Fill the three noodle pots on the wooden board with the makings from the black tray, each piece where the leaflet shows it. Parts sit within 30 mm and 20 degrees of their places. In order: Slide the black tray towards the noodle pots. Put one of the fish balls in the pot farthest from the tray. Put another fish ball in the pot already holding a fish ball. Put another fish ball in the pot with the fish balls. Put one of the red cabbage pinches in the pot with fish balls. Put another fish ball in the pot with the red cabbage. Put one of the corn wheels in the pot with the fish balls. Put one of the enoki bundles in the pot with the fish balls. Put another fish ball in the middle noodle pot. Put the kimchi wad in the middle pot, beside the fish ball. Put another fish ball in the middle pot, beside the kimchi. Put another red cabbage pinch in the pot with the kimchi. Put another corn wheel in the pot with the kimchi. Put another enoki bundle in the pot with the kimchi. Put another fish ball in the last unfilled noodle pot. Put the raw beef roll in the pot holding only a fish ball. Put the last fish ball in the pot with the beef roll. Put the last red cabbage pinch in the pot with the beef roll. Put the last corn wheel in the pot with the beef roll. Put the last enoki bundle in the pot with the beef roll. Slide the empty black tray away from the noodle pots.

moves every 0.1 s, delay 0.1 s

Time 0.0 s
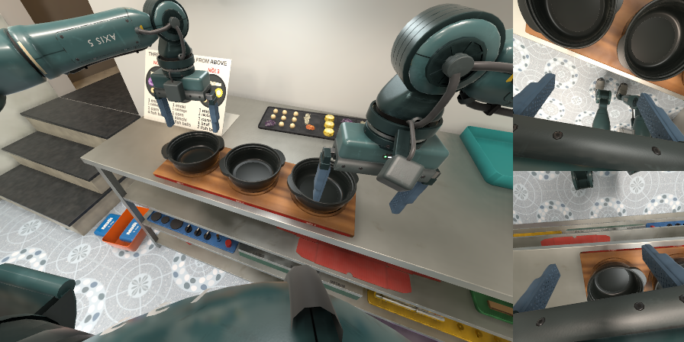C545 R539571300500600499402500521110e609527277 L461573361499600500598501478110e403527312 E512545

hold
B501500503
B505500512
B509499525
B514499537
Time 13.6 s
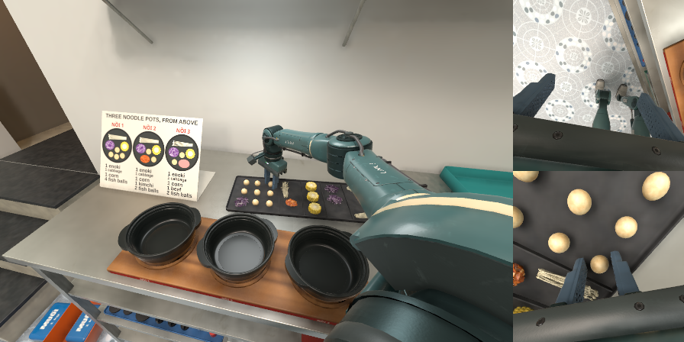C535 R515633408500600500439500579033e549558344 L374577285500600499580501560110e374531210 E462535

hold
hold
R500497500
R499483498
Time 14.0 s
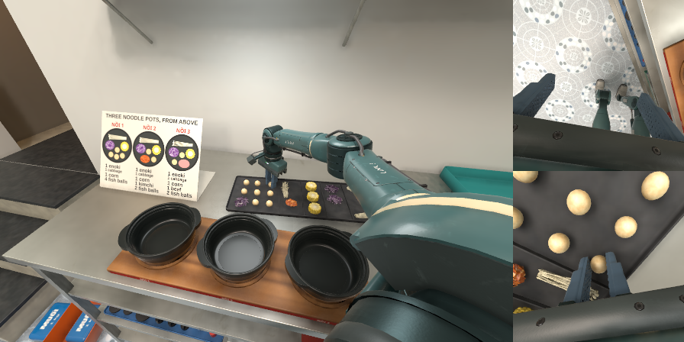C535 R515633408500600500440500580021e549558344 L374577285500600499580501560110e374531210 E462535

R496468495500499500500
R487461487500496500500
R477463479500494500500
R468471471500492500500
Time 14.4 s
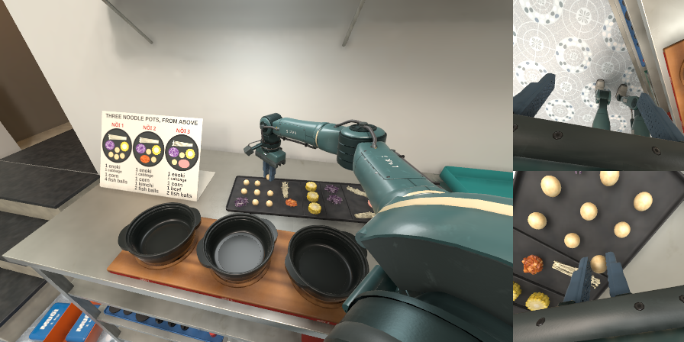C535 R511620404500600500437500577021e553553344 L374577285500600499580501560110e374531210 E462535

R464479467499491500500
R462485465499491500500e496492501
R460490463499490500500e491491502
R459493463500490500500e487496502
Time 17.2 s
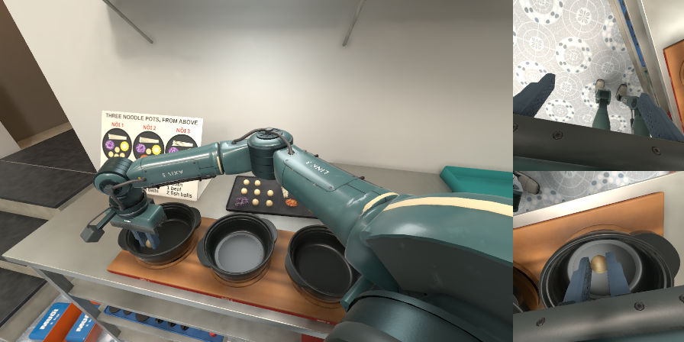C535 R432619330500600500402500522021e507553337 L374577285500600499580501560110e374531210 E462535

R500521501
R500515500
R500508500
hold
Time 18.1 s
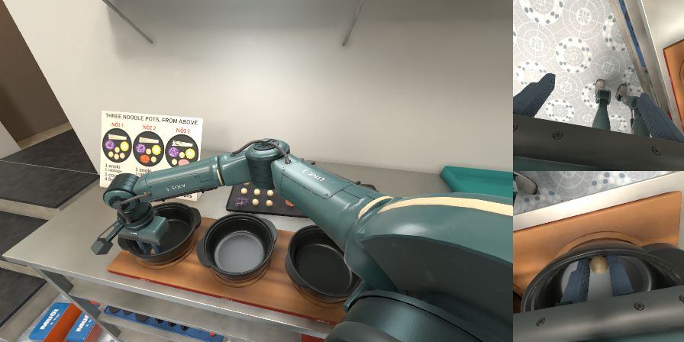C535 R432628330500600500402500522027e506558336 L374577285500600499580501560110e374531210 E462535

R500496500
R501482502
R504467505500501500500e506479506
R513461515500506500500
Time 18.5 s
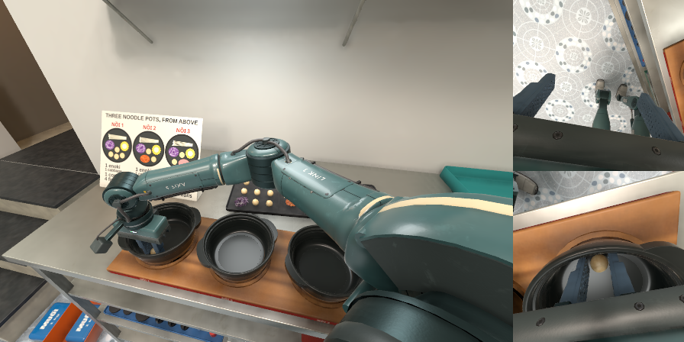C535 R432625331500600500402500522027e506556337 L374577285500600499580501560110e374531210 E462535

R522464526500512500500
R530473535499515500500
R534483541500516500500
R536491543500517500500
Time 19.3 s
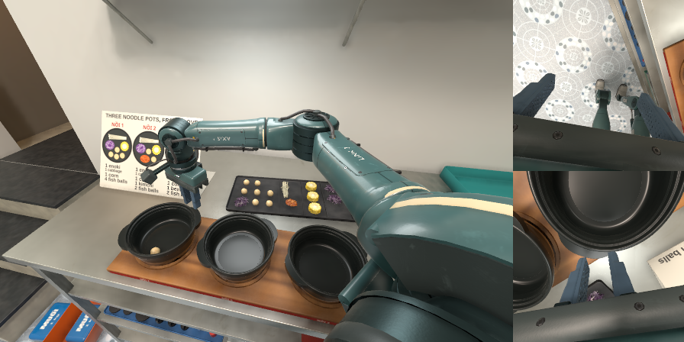C535 R456608359499600500419500559027e530547345 L374577285500600499580501560110e374531210 E462535

R536504544500519500500
R536504544500519500500
R536504545500518500500
R536507544500517500500
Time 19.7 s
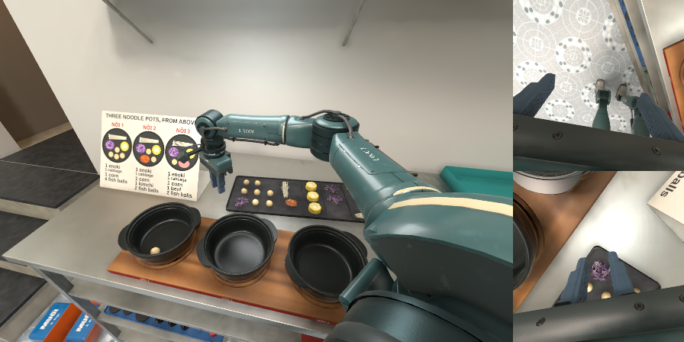C535 R472609378500600499439500579027e539548345 L374577285500600499580501560110e374531210 E462535

R534511541500515500500
R527518533501512500500
R518523523501508500500
R509516511501504499500
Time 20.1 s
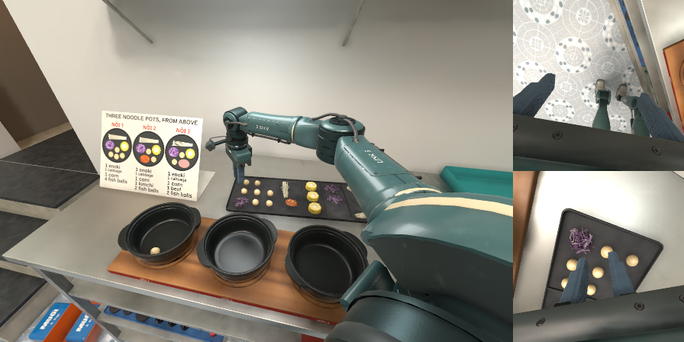C535 R486614395499600499458500591027e542550345 L374577285500600499580501560110e374531210 E462535

R502506503
R499500500
R499500500500500500500
R500500500
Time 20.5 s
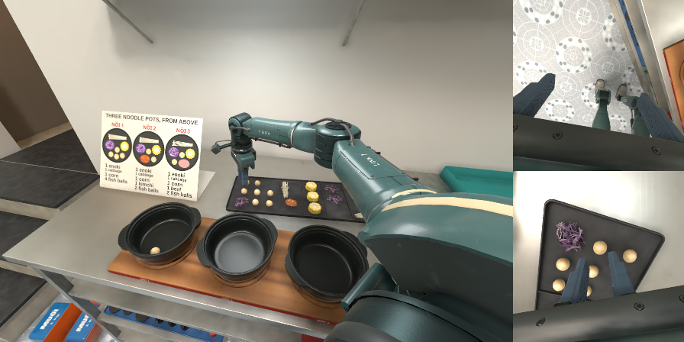C535 R488619397500600500462500592027e541552345 L374577285500600499580501560110e374531210 E462535

R500502500500500500503
R501512501
R501523501
R501527501
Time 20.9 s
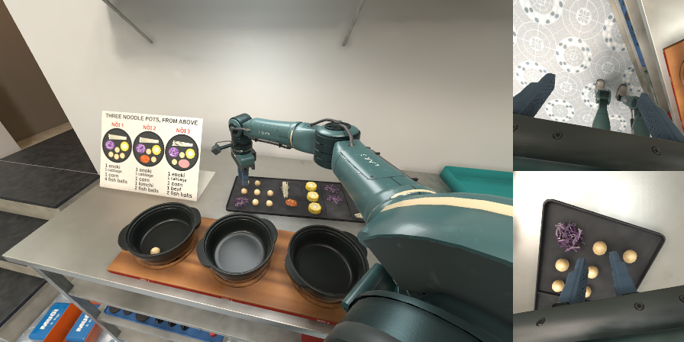C535 R488620398500600500462500592030e541553345 L374577285500600499580501560110e374531210 E462535

R500525501
R500521500
R499516500
R500508501
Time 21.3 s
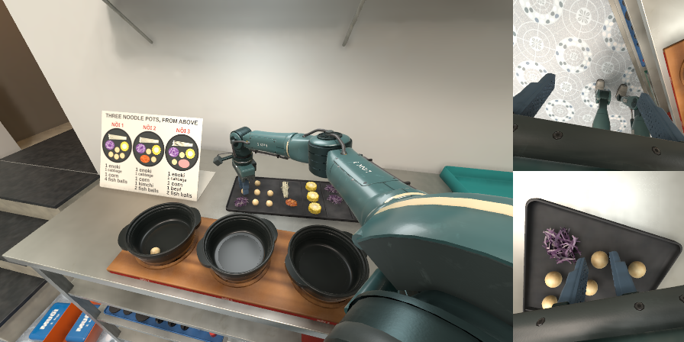C535 R488631398500600500462500592030e538558344 L374577285500600499580501560110e374531210 E462535

hold
hold
R500500500500501501487
hold
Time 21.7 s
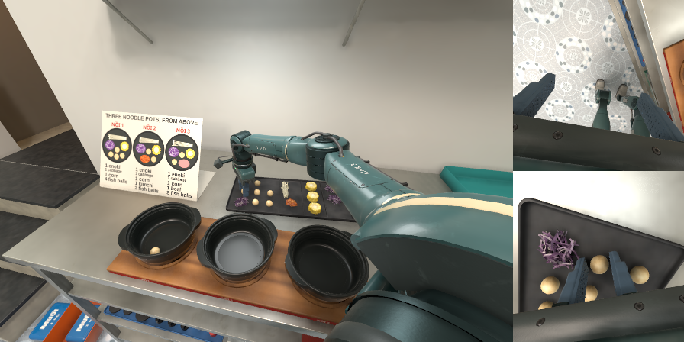C535 R488633398500600500462500592030e537559344 L374577285500600499580501560110e374531210 E462535

R500500500500500500500
hold
R500497499
R499482498
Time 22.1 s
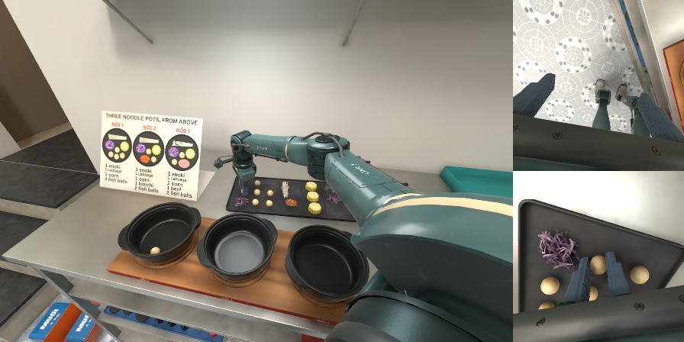C535 R488633398500600500462500593021e538559344 L374577285500600499580501560110e374531210 E462535

R497466495
R489458485500501500500
R481459473
R474468464499501500500e502482502
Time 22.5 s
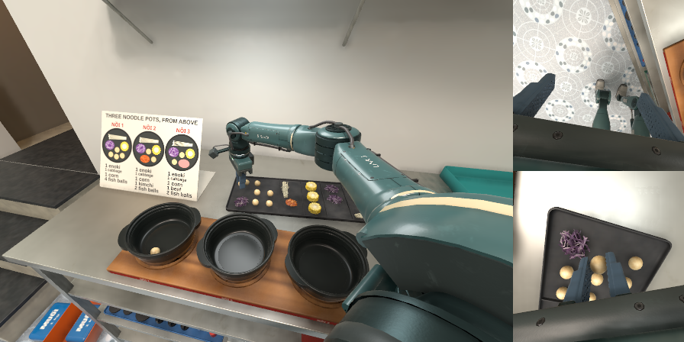C535 R485619393500600500463499593021e541554345 L374577285500600499580501560110e374531210 E462535

R470477459499502500500
R467485456499502500500
R466489455500502500500
R466492455
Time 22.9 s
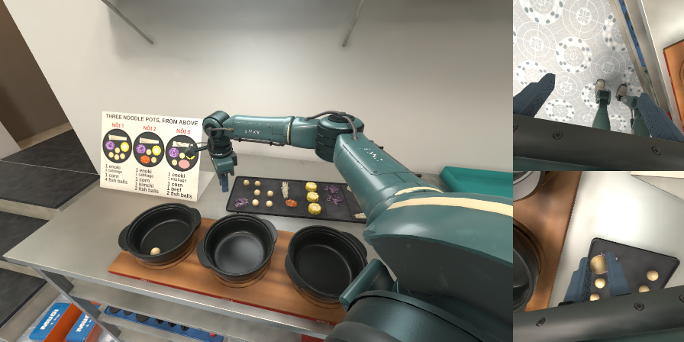C535 R472610376500600500465500594021e541548345 L374577285500600499580501560110e374531210 E462535

R465495454499502500500
R465498454
R466500455499502500500
R466504454
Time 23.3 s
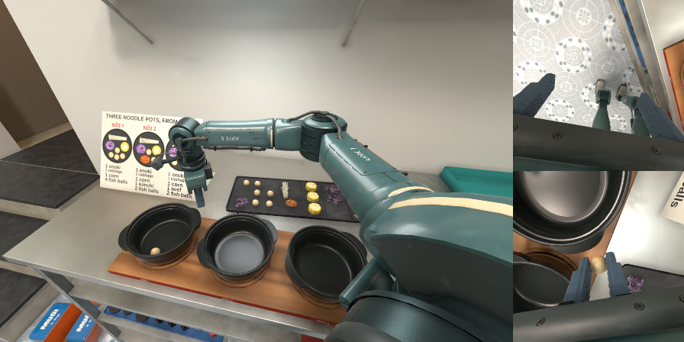C535 R457608357500600500467500595021e533548345 L374577285500600499580501560110e374531210 E462535

R466508455500502501500
R468517458
R472525463500501500500
R480531475
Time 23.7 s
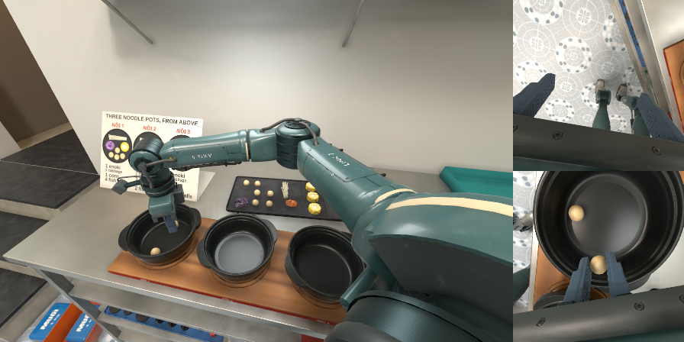C535 R443613338500600500470500595021e520550343 L374577285500600499580501560110e374531210 E462535

R488533486e485514493
R495530494e493511496
R499523499
R500512500
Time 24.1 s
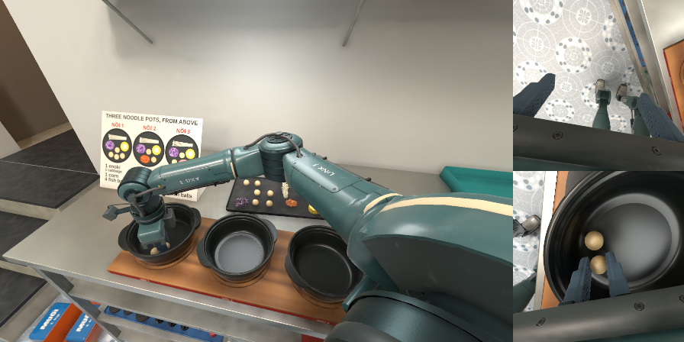C535 R439626333500600500470500595021e512556339 L374577285500600499580501560110e374531210 E462535

R500504500
hold
hold
R500501500500501500510
R500501500500501500508
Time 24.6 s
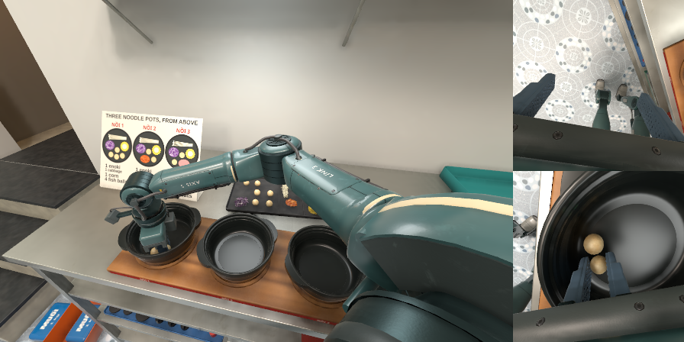C535 R439628333500600500470500595021e512557339 L374577285500600499580501560110e374531210 E462535

hold
hold
R501490501
R503473502
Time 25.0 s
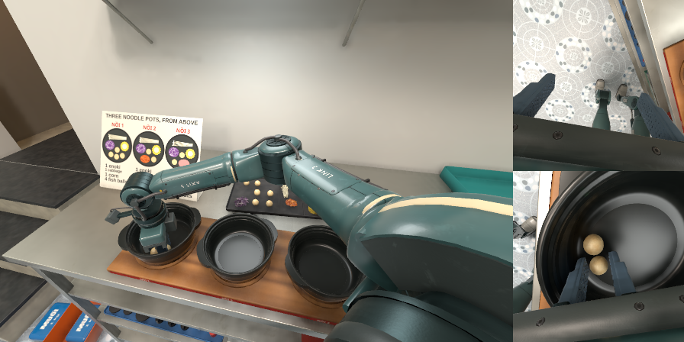C535 R439628333500600500471500596029e512557339 L374577285500600499580501560110e374531210 E462535

R509462510500503500500
R518462522500507500500
R526470532499511500500
R532479539499513500500
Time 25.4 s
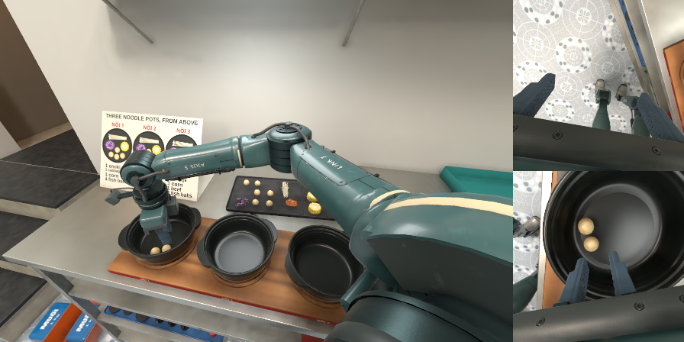C535 R443615337500600500475500597029e518551342 L374577285500600500580501560110e374531210 E462535

R535488542500515500500
R536493543500516500500
R536497544500516500500
R536500544500516500500
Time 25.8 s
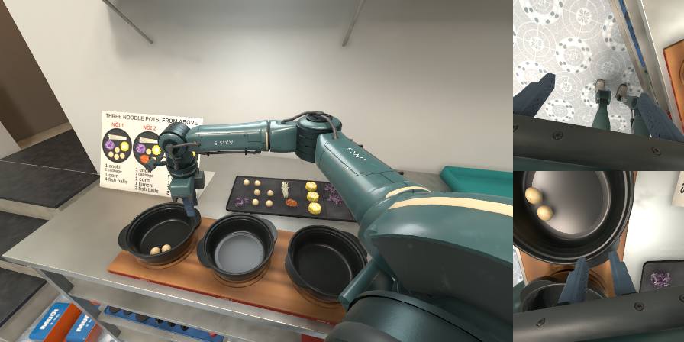C535 R457608355499600500497500600029e532548345 L374577285500600499580501560110e374531210 E462535

R536502544500517500500
R536503544500517500500
R536504544500517500500
R536504544500517500500
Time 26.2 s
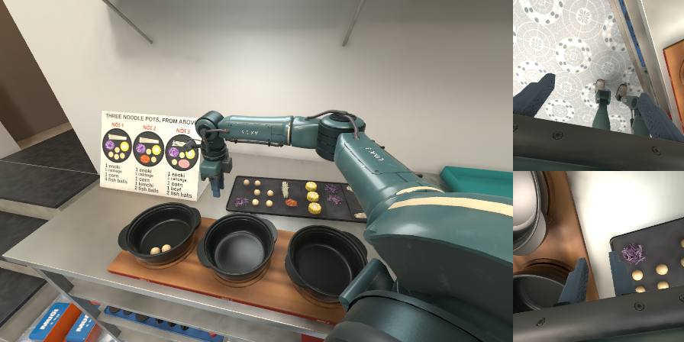C535 R473609373499600500521500598029e543548345 L374577285500600499580501560110e374531210 E462535

R536504544501516500500
R536504544501515500500
R537506545500515500500
R536508544500515500500
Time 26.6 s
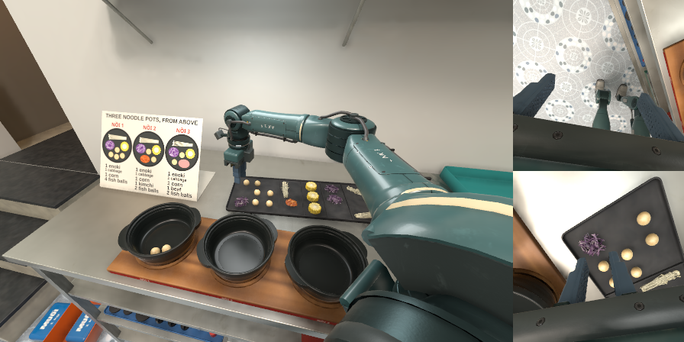C535 R488611392499600500544500590029e547549345 L374577285500600499580501560110e374531210 E462535

R530514538501512500500
R522522528501509499500
R513521516501505499500
R504511507501502500500
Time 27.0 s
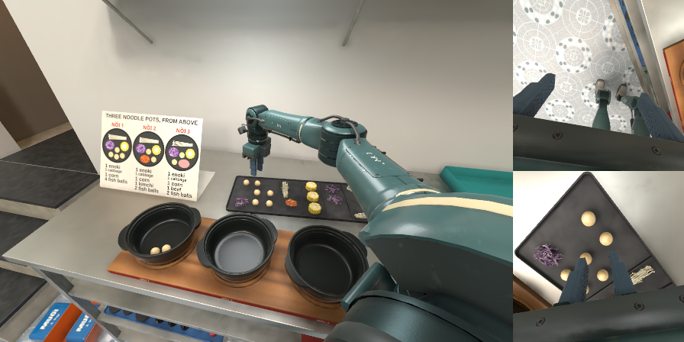C535 R502617408500600500560501580029e542552345 L374577285500600499580501560110e374531210 E462535

hold
hold
hold
R496509502501500500508
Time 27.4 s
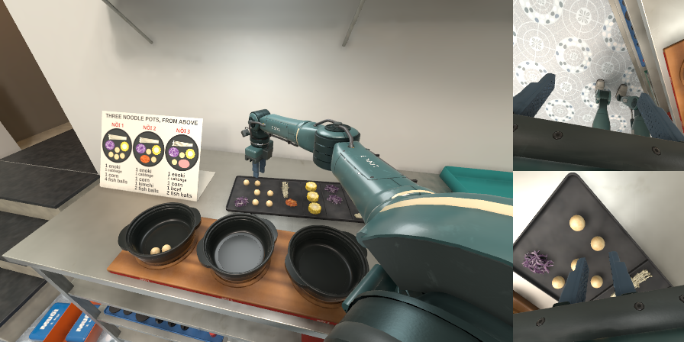C535 R503620409500600500561500579029e541553345 L374577285500600499580501560110e374531210 E462535

R494519503
R495525503
R497524502501499500500
R499521501
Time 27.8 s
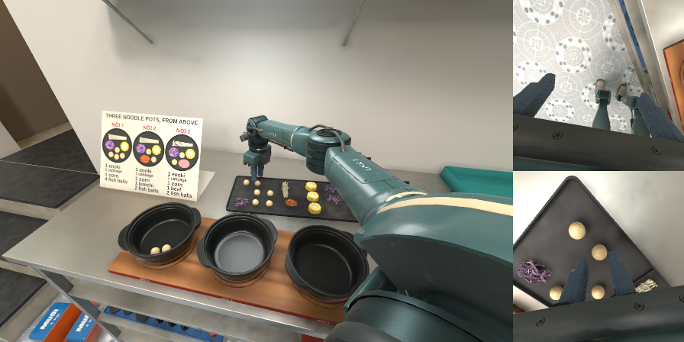C535 R501626410500600501561500579029e536557344 L374577285500600499580501560110e374531210 E462535

R500515500
R500508500
hold
hold
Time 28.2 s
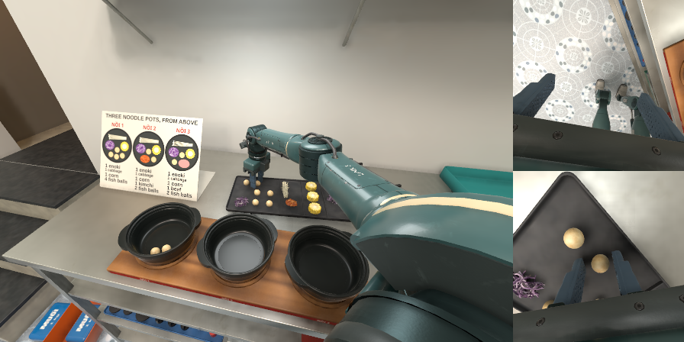C535 R501633410499600502561499580037e533560344 L374577285500600499580501560110e374531210 E462535

R500500500
R500500500500500500480
hold
hold
hold
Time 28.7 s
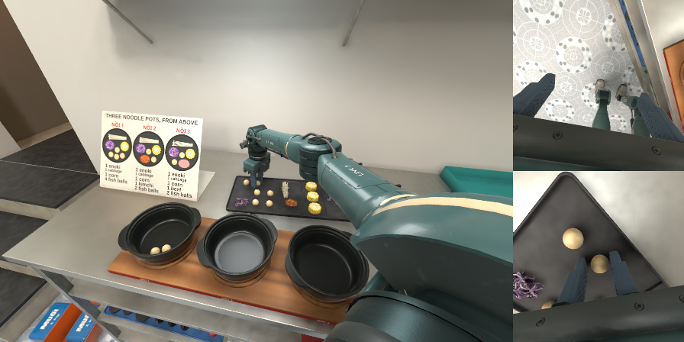C535 R501633410499600502561499580026e533560344 L374577285500600499580501560110e374531210 E462535

hold
hold
R500498500
R498485497500501500500
R493471492500502500500
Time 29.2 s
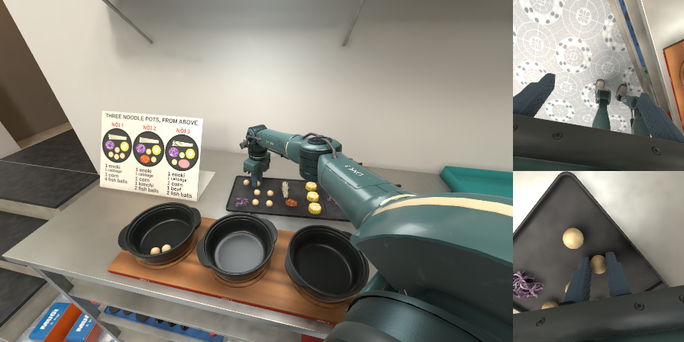C535 R501633410499600502561499580021e533560344 L374577285500600499580501560110e374531210 E462535

R483468480500505500500
R473472468499507500500
R467480461498509500500e511486501
R463485459498510500500
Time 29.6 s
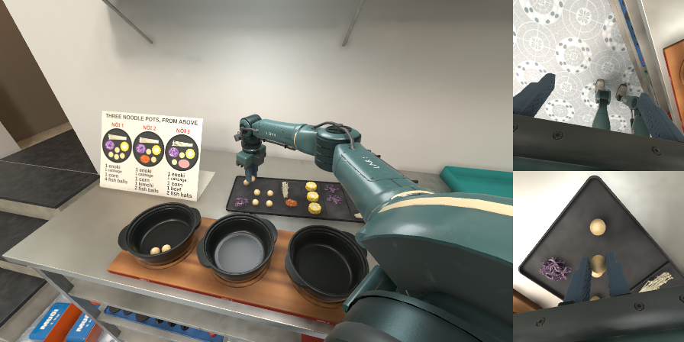C535 R494621403500600502566498575021e542553345 L374577285500600499580501560110e374531210 E462535

R462488458499511500500
R461488457499511500500
R462488457499511501500
R463488458499511501500
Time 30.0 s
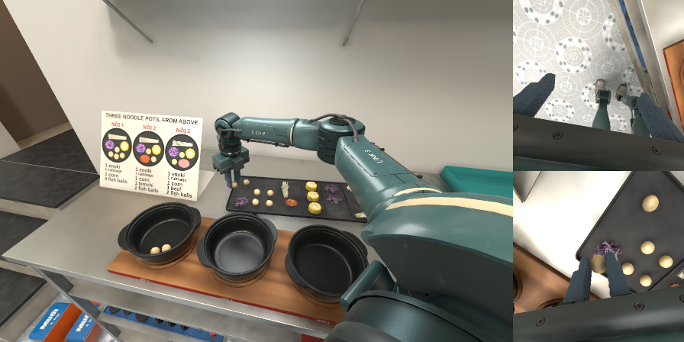C535 R478614385500600502577499564021e542550345 L374577285500600499580501560110e374531210 E462535

R463489458499512500500
R462491458499512500500
R462492458499511500500
R462494458499511500500
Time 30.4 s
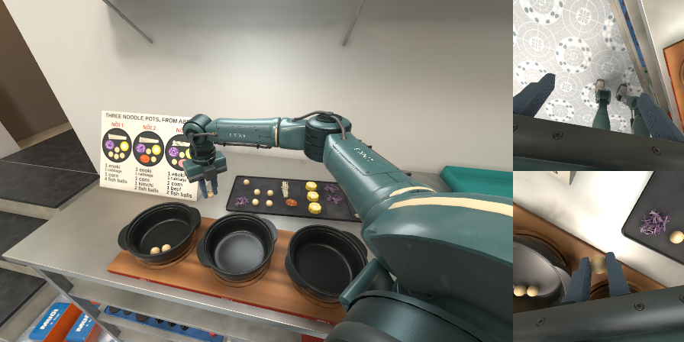C535 R462610367500600501586499550021e534548345 L374577285500600499580501560110e374531210 E462535

R462498457499510500500
R462504458499510501500
R466515462499509501500
R471525469500507500500
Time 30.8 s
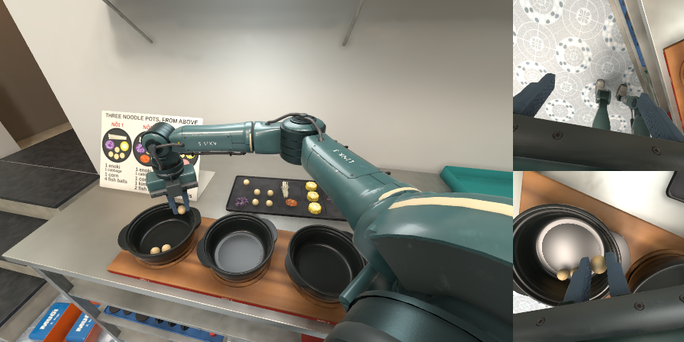C535 R446609349500600500593500537021e520548343 L374577285500600499580501560110e374531210 E462535

R482533480500504500500e480511492
R491535491e489514494
R498531498
R500524500
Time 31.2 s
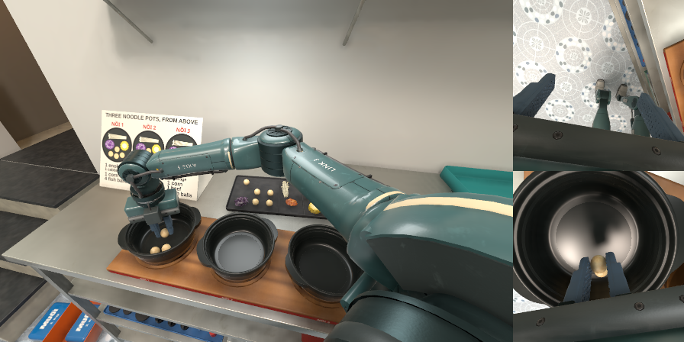C535 R437621340501600500595500530021e511554339 L374577285500600499580501560110e374531210 E462535

R500513500
R500504500
hold
hold
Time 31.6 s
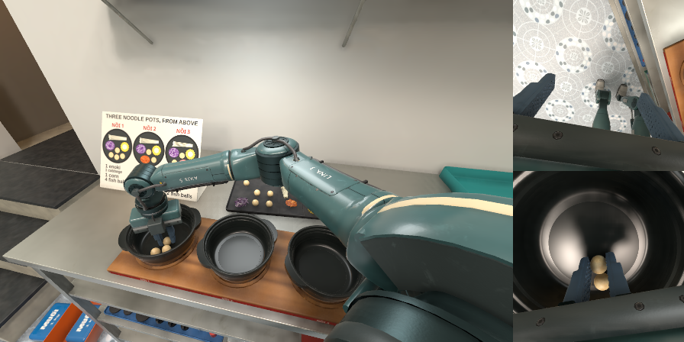C535 R437628340500600500595500530021e511558339 L374577285500600499580501560110e374531210 E462535

R500502500500500500532
hold
hold
hold
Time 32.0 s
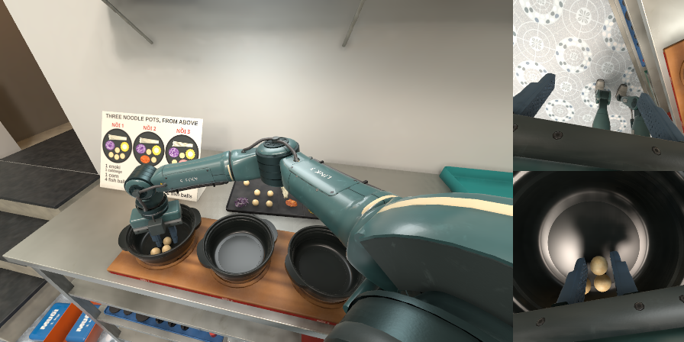C535 R437628340500600500595500530036e511558338 L374577285500600499580501560110e374531210 E462535

hold
hold
R501490501
R502475501
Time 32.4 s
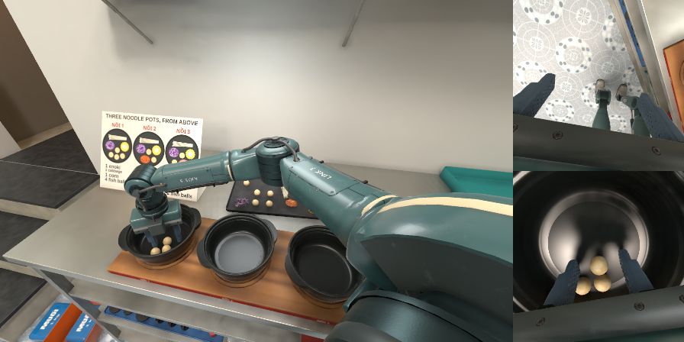C535 R437628340500600500595500530053e511558338 L374577285500600499580501560110e374531210 E462535

R507463506500494500500
R515461514500482499500
R523468522500472499500
R529479527500467499500
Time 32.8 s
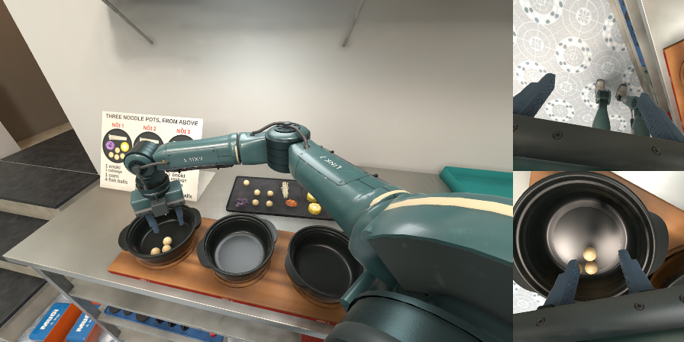C535 R441613344500600500589500546053e515551341 L374577285500600499580501560110e374531210 E462535

R532488529500465500500
R531495529500464500500
R530499529501465499500
R530502529501465499500
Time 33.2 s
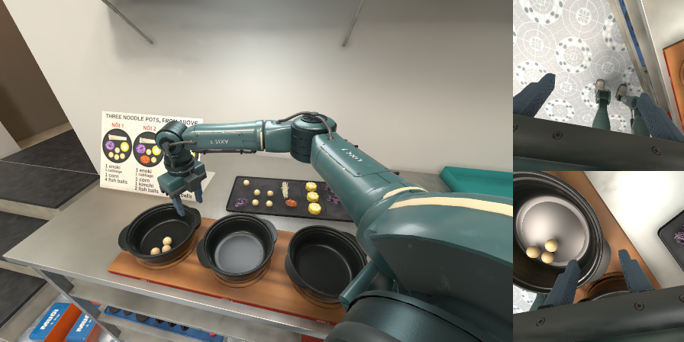C535 R454609356500600500555500584053e527548344 L374577285500600499580501560110e374531210 E462535

R530503529500464499500
R530504528500464499500
R530505529501465500500
R531505530501465500500
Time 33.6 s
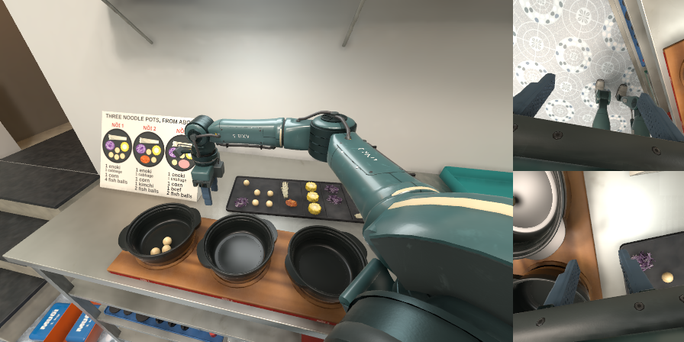C535 R467610368500600500505500600053e538548345 L374577285500600499580501560110e374531210 E462535

R532507530500465499500
R533511531500464499500
R529517528501468500500
R522522521501476500500
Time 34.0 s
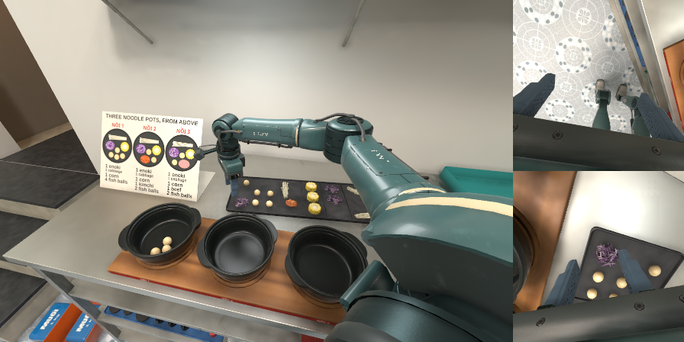C535 R481614381500600500456500590053e546549345 L374577285500600499580501560110e374531210 E462535

R513520513500486499500
R505511506500494499500
hold
hold
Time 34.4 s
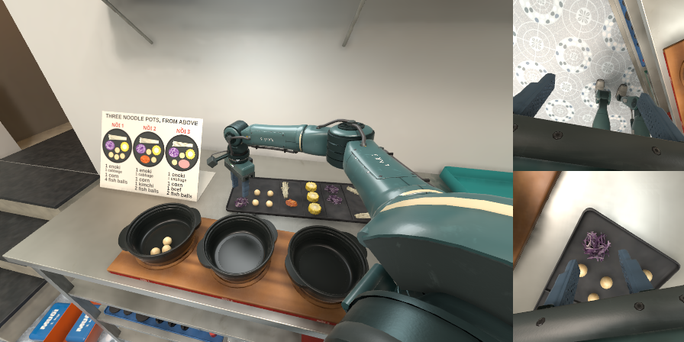C535 R486621386500600500440500580053e548552345 L374577285500600499580501560110e374531210 E462535

hold
R501511498
R502523496500500501500
R502528497
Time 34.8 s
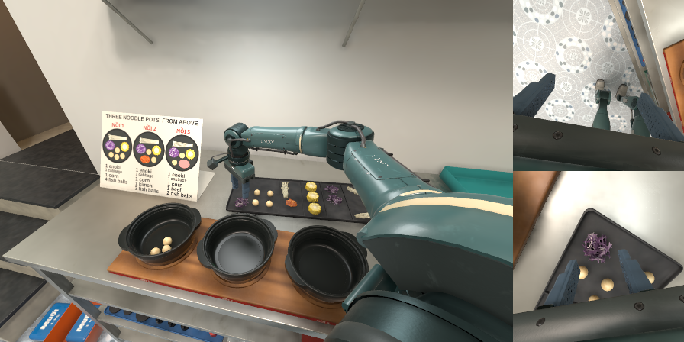C535 R486624385500600500440500580053e548553345 L374577285500600499580501560110e374531210 E462535

R501525499
R499520500
R499515500
R500508500
